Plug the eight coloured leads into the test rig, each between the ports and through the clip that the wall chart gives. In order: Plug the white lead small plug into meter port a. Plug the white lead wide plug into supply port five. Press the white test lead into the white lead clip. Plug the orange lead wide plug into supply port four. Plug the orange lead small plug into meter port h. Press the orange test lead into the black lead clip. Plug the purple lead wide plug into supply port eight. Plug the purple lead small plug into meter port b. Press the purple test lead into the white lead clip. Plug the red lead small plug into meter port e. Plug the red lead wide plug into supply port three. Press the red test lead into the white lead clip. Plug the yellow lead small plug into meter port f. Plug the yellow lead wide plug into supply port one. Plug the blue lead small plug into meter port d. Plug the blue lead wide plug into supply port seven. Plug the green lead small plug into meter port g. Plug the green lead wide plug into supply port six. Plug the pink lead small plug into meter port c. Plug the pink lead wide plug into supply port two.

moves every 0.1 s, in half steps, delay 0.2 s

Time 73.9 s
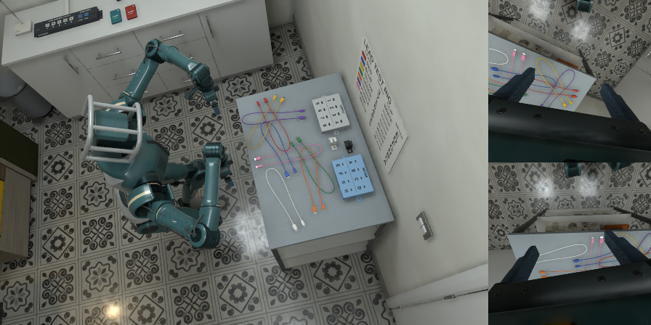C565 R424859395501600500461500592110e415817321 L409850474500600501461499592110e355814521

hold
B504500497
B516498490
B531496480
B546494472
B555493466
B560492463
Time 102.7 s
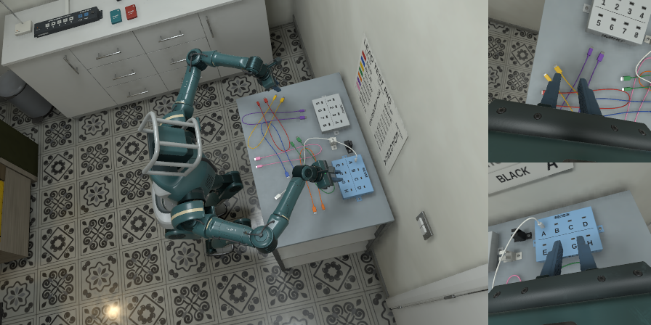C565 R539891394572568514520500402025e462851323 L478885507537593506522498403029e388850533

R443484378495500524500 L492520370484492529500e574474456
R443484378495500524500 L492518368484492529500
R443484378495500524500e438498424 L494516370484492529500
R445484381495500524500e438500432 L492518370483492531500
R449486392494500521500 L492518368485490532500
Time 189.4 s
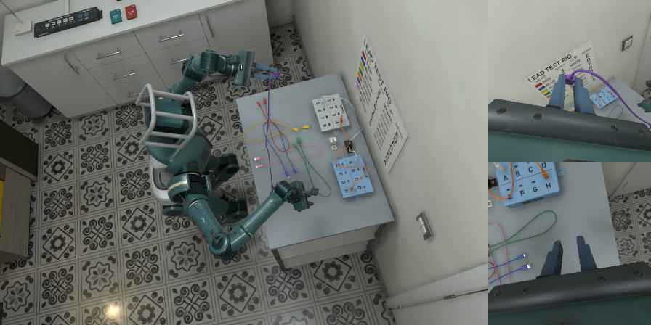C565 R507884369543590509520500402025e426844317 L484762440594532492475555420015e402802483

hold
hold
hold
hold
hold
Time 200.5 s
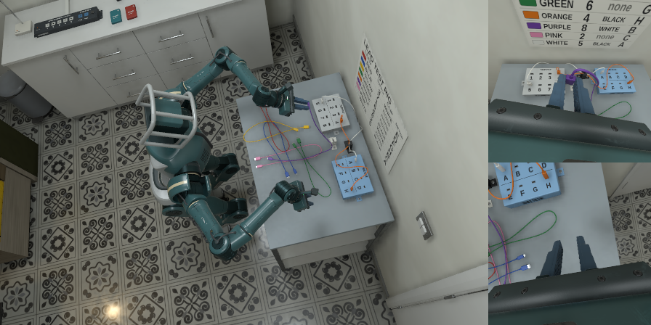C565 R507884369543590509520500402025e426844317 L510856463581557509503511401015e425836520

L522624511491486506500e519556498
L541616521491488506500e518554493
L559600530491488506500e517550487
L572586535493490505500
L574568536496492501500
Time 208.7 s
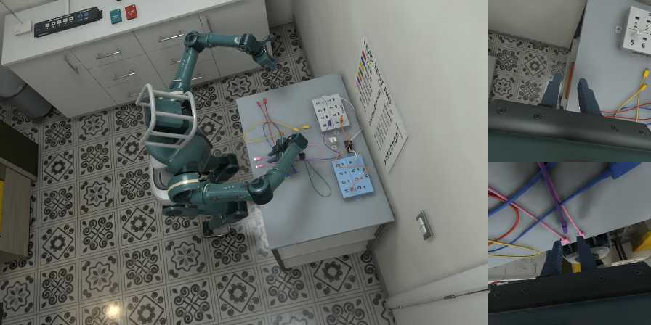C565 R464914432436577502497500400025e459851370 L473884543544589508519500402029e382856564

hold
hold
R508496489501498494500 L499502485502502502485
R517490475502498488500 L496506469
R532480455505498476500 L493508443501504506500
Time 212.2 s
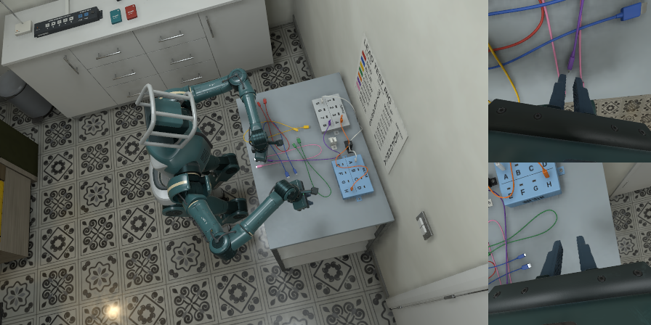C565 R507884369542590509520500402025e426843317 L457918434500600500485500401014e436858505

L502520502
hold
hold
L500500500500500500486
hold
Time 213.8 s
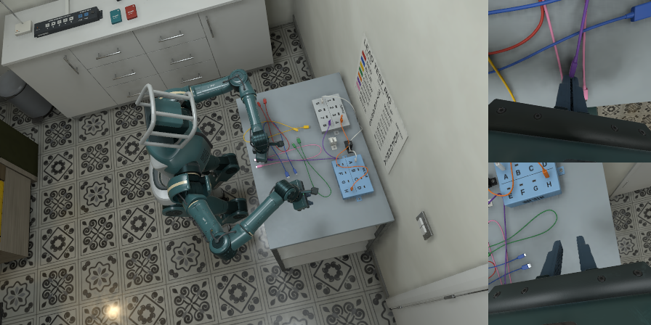C565 R507884369542590509520500402025e426843317 L458921435500600500485500401001e436860506

L511452508485510493500
L518460514478516489500
L525468517470522486500
L529476520465526481500
R500500502500500500505 L530478522462528476500
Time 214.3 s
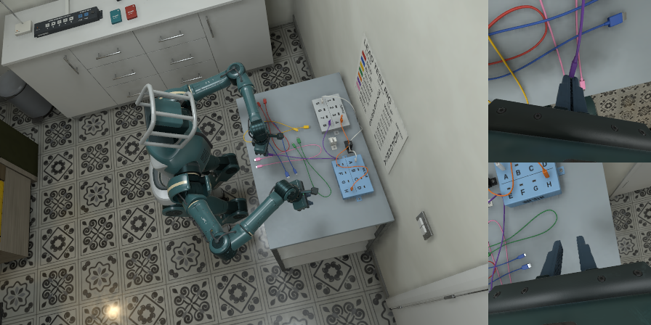C565 R507884369542590509520500402025e426843317 L460910437505599488475489404001e434857513

R495500513500498498500 L530478524463528472500
R488500528501498496500 L532476525463528470500
R477498552504496493500 L532476525466526468500
R468496575504494491500 L532476525466524467500e455536558
R460494596505494487500e511476518 L530476524466524465500
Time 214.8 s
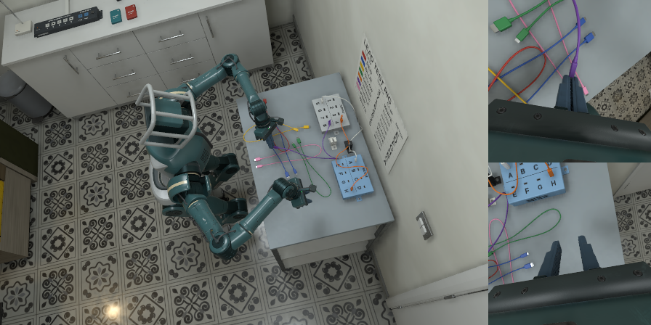C565 R505884373544589510521500402030e426843317 L468904442519586453447469421001e425865533

R453494611505492485500e517470526 L530474524464522464500
R450494616505492485500e523464535 L529474526467520463500
R449498618507492485500e530462545 L531474527467518461500
R449496618508492483500e532458555 L531472529468516459500
R449496618506492483500e535456568 L529472528470514457500
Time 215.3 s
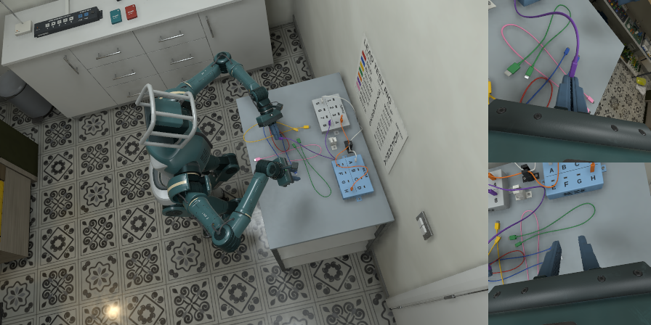C565 R494883400554583516527501404030e429837323 L476897449531560426423470444001e413876546

R449494618506492483500e537456581 L529472530470512455500
R452494617505492485500e537456591 L529474530470510457500
R454494615505492485500e533460601 L525476528473506460500
R457494612505492485500e527466606 L520478522479504465500
R470496596505494487500e521476596 L515484517483502474500
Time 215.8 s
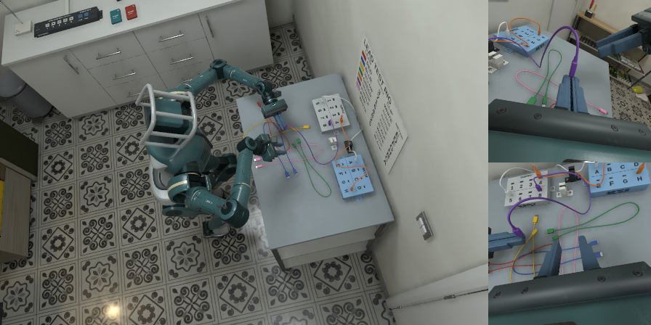C565 R481881431565572524534501406030e439825342 L483890456537524410409488459001e404892549

R488496579502496488500 L510490510489502483500
R505498556502496492500 L505496505
R515498538 L502498500498500498500
R518498520502500498500
R514500509
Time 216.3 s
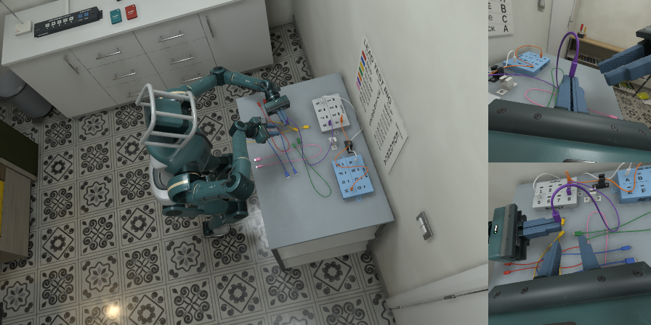C565 R477880452570565529538500408030e444820365 L486887459538508408408499462001e402902545

R510500502
hold
hold
hold
R503500505
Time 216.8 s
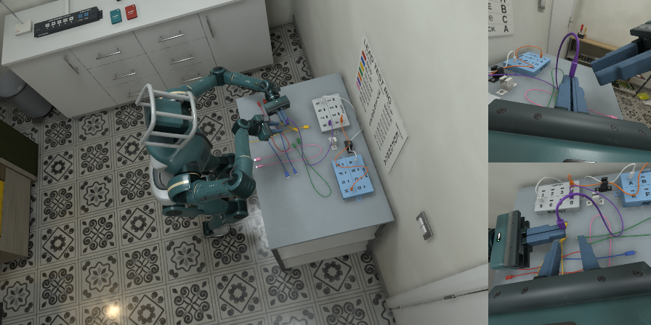C565 R480880454571564529538500407030e445821367 L486887459538508408408499462001e402903545

R508498510500498500500
R517496516502498500500
R523496519
R525498519
R523498517e502500511
R518498510
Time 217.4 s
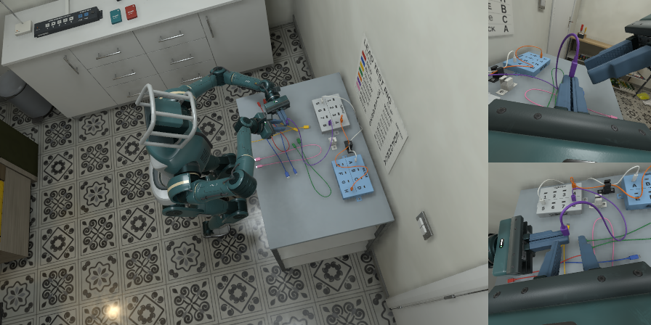C565 R483880457570564530539501408030e446822368 L486887459538508408408499462001e402903545

R513500505
hold
hold
R500500500
R500500500500498502470
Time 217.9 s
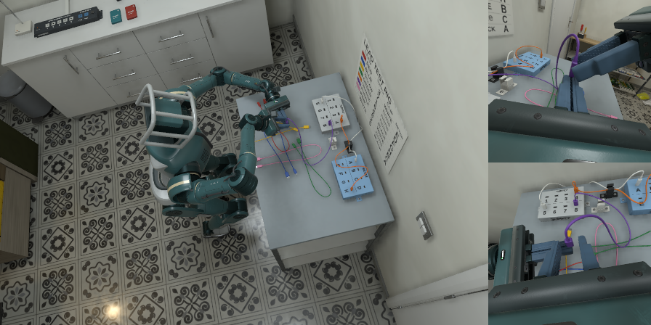C565 R487879460570564530539501408030e447823371 L486887459538508408408499462001e402903545

hold
R500498500502500500500
hold
hold
R500500500
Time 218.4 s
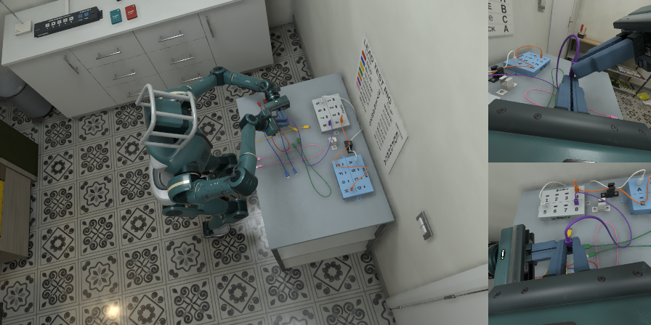C565 R487879460570565531539502408011e447823370 L486887459538508408408499462001e402903545

hold
hold
L500500500500500500519
hold
hold
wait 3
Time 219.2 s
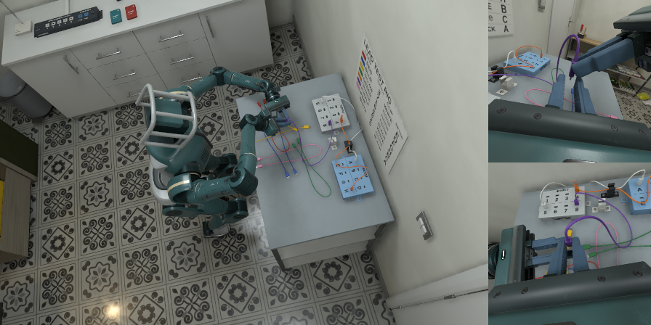C565 R487879460570564531539502408011e447823370 L486887459538508408408499462020e402903545

hold
L500500502
L496500507
L492500517
L488498530
L483496543
L479494555502500500500
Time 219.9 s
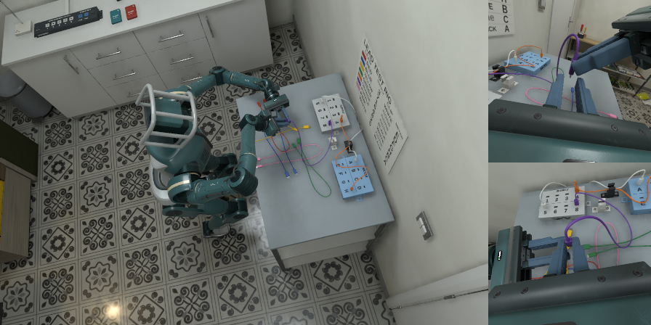C565 R487879460570564531539502408011e447823370 L485887461538508408408499462020e401903546

L477496563503498505500
L478496567507496514509
L482498568513492525500
L486500567520488533500
L490502567523484539500
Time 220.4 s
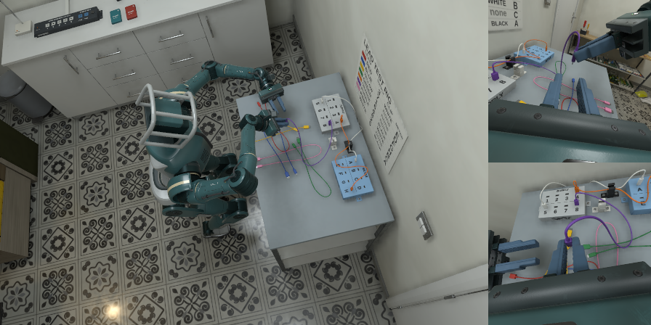C565 R487879460570564531539502408011e447823370 L480886477540514409409494459029e392899553

L494502570524480542500
L493500572526476542500
L493500574526472542500
L493500574525468540500
L493500574525466536500
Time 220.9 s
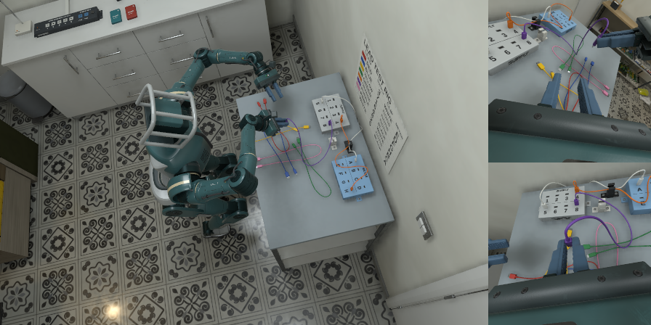C565 R487879460570564531539502408011e447823370 L477886495544547423424475441029e386883562

L491500574526464534500
L491498576525462530500
L493498576523460527500
L492496578523456525500
L493496576524454521500
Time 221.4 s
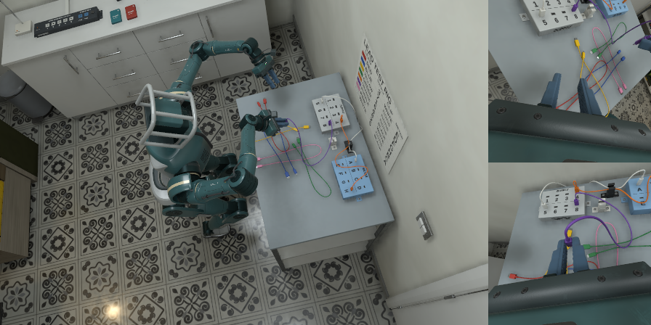C565 R487879460570564531539502408011e447823370 L475886515546574452456472415029e383873564

L491496576525454517500
L490494578525454515500
L491494574524456511500
L493494564521460506500
L496496550518470504500
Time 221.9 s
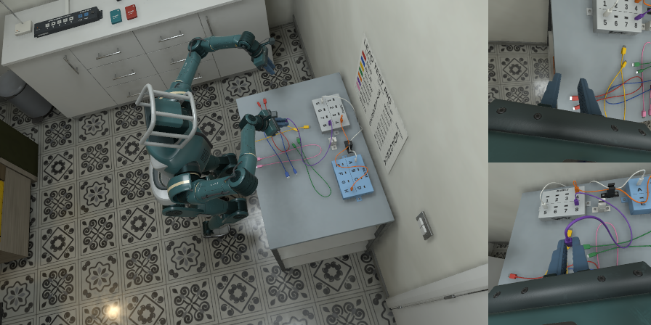C565 R487879460570564531539502408011e447823370 L473885536545589489499488401029e383867564

L497496536512478502500
L498498520506488501500
L498498508
L500498502502498498500
hold
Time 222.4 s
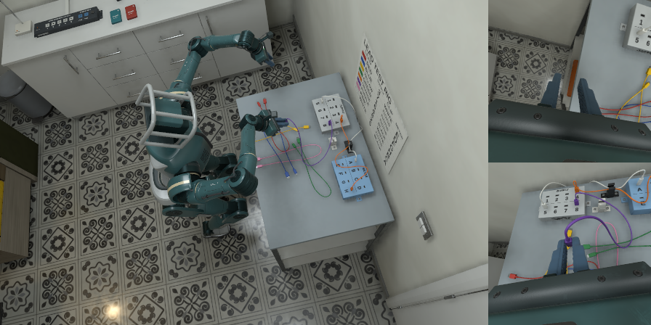C565 R487879460570564531539502408011e447823370 L471884545543590508520499402029e384865564

L500500500500500500500
R504498493
R508494481
R519486459500498500500 L500500498
R528480434
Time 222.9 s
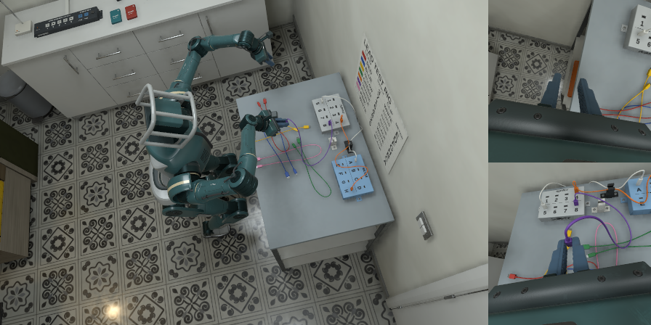C565 R487879459570564531539502408011e447823370 L471884546543590509520500402029e384865564

R538472412500498500500e478506408
R546468395498496500500e468512396
R550466386498496500500e461522390
R553470382500496500500e458532394
R553472382500496500500e458538404
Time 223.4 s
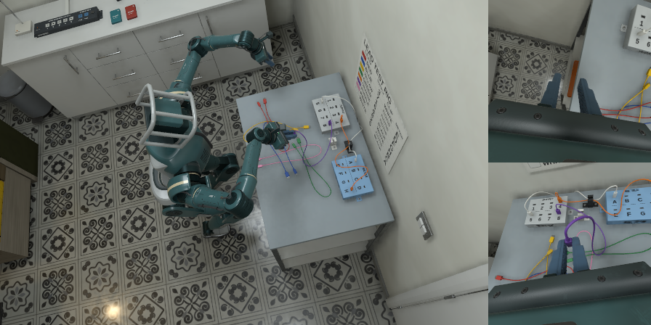C565 R496873438569565532542501409011e443825350 L471884546543590509520500402029e384865564

R553472382500496498500e458542416
R553476380500496498500e460546427
R555480379498496500500e462544437
R555482379498496500500e467540450
R555484379e472538459
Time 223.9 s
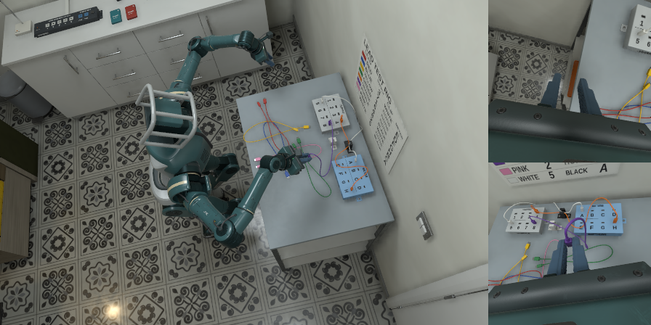C565 R510866406568564535545501411011e432835326 L471884546543590509520500402029e384865564

R555488379498496498500e478534469
R555492379
R555496379498496500500
R556496377498496500500
R555502381500496498500
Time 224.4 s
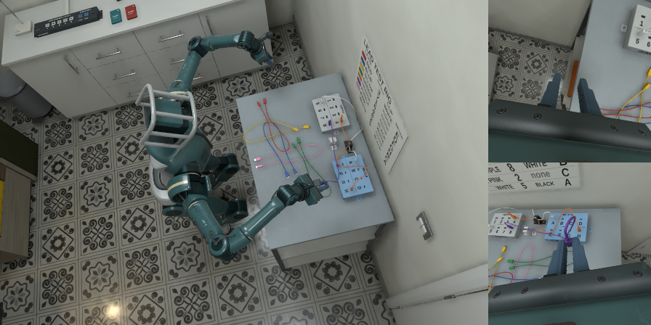C565 R524863375567565537548501412011e425845316 L471884545543590509520500402029e384865564

R549510388500496498500
R542520402
R532530421498498498500
R521540445498498498500
R511546466498498500500e504512499
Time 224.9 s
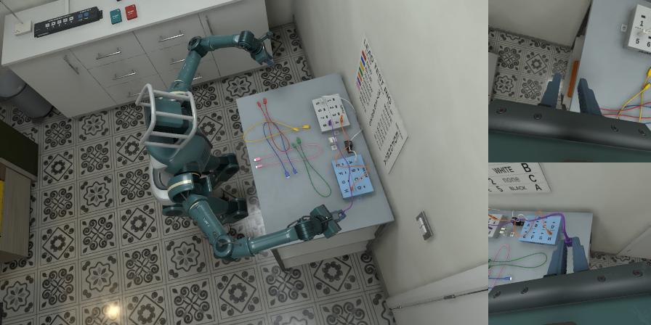C565 R536865346565564540551501414011e428850316 L471884545543590509520500402029e384865564

R504540482e498508498
R501530494e496504497
R500518498
hold
hold
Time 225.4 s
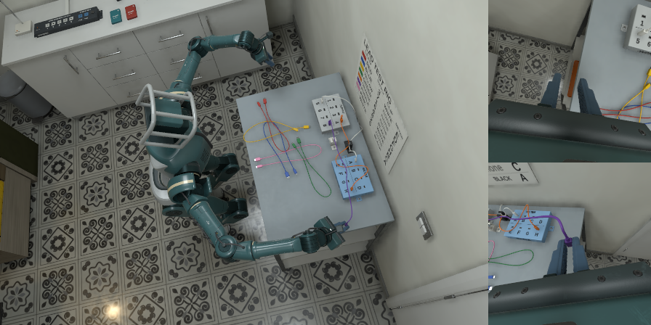C565 R539875340565565540553500415011e429853316 L471884546543590509520500402029e384865564

hold
hold
hold
hold
hold
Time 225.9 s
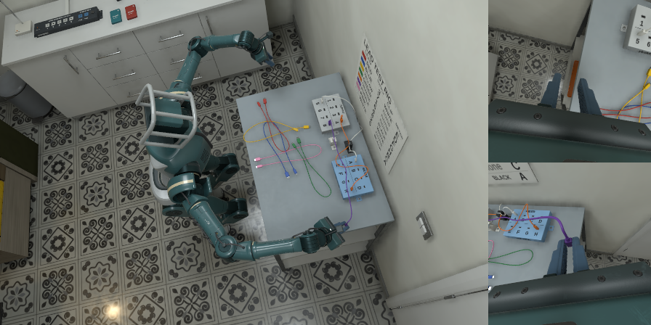C565 R539876339565565540552500415011e429853316 L471884546543590509520500402029e384865564

hold
L506502489502506500489
L515502475502514498500
L528502455505524497500
L539502439505534497500e535498487
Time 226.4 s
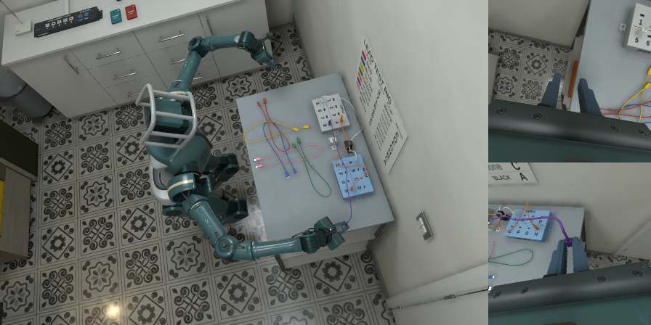C565 R539875340565565540552500415011e429853316 L472884544543590508517501402025e384865564

L551504421507542495500e549494479
L558504408510548492500
L561504402512552490500
L563504403511552488500
L563504403511550486500
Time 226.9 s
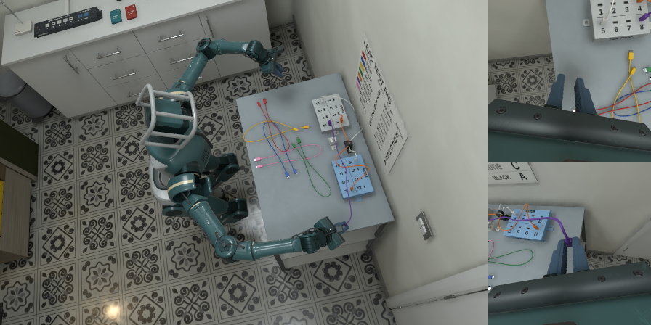C565 R539876339565565540552500415011e429853316 L484885525548588498483507402018e395865560

L561504402513550484500
L561504402513550484500
L561504402514548482500
L561504402514548480500
L561502402515546478500
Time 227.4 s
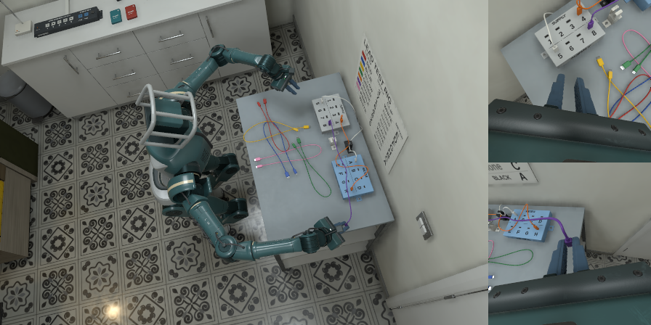C565 R539875339565565540552500415011e429853316 L501886500554583484443522421018e411866549

L560502404515546477500
L560504404517546475500
L560504404517544475500
L560504404517542475500
L556510414515536475500
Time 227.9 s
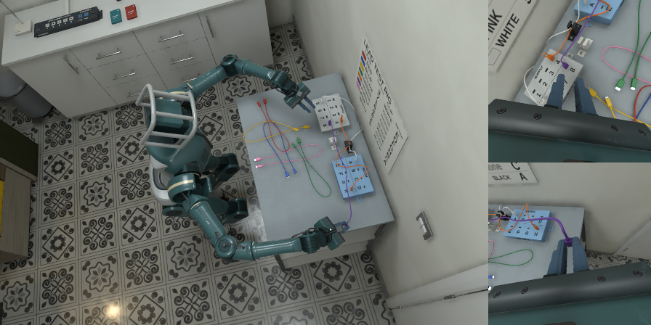C565 R539875340565565540552500415011e429853316 L517887474560575471422545456018e424868534

L552518425513530478500
L544530444509522484500
L535538458506514489500
L527544477503506495500
L519542488
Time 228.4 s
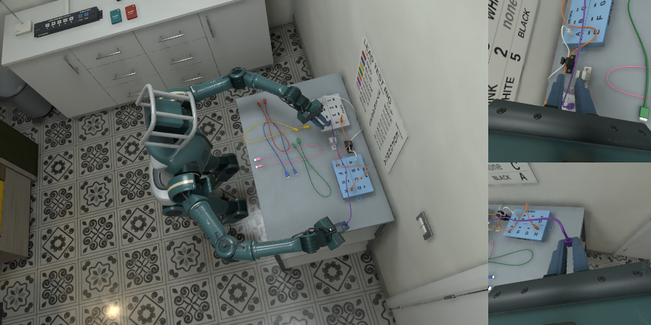C565 R539876339565565540552500415011e429853316 L530891455563568462423562484018e434870517

L513532495
L507520495
L504510499
hold
L500500500
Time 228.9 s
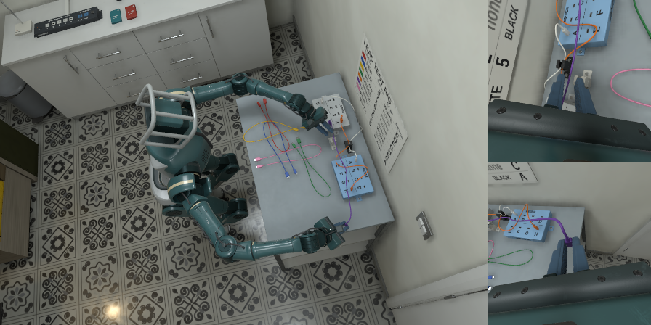C565 R539876339565565540552500415011e429853316 L534900452563567462424563486018e435874511

hold
L500500500
L504504499
L511512494
L518520489
L521524488498500498500
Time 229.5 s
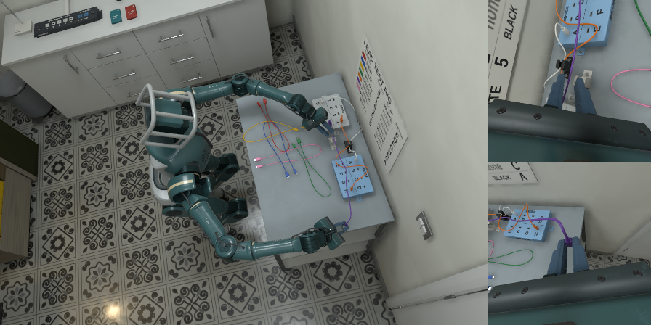C565 R539876340565565540552500415011e429853316 L535900452563567462424563486018e435874510

L517520489
L513514495
L507506497
hold
hold
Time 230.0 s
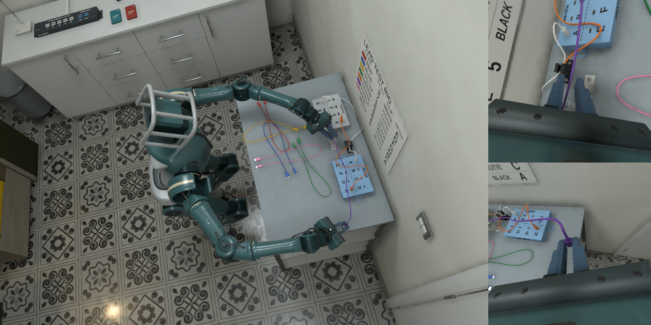C565 R539876339565565540552500415011e429853316 L539905449564566461425564485018e437876504

L500500500502500500482
hold
L500498500500500500500
L500500500
hold
hold
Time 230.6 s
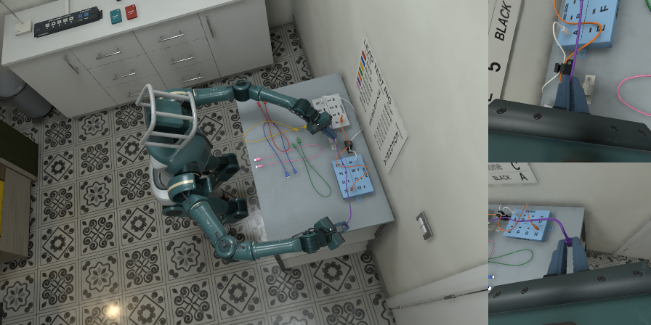C565 R539876339565565540552500415011e429853316 L539905449564567462425564486003e437875503

hold
R500508502 L499498504501496504500
R499518504 L498498510502490509500
R499534504 L495500515505484513500
R497546505 L493508523509478518500
R496560509 L494518529510474520500
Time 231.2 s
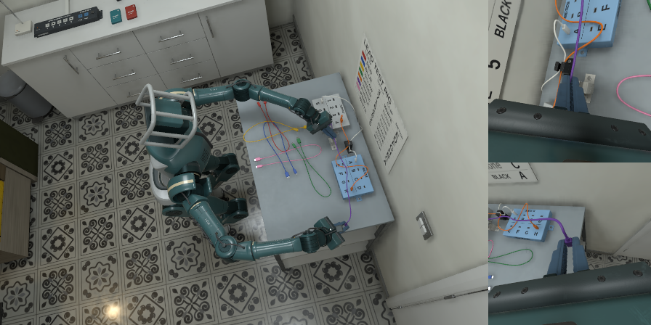C565 R539877340565565540552500415011e428853316 L539905450563569464423562484002e437874503

R498566510502500498500 L494526529510474520500
R498562510 L493528523507480514500
R496552507 L494528517504486509500
R499538506 L496524511
R499526504 L499516506
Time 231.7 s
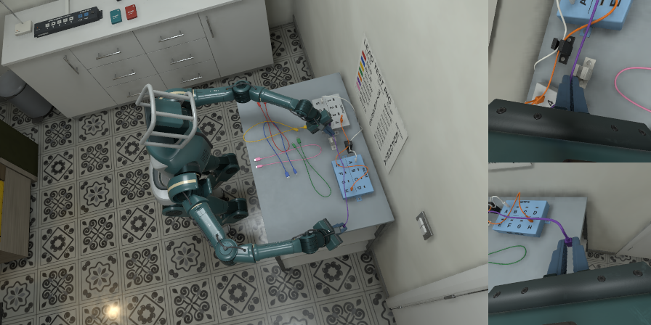C565 R538892342565564541553500415011e427858314 L537909456557580482419551472002e438871498

R500512502
hold
hold
L500500500
hold
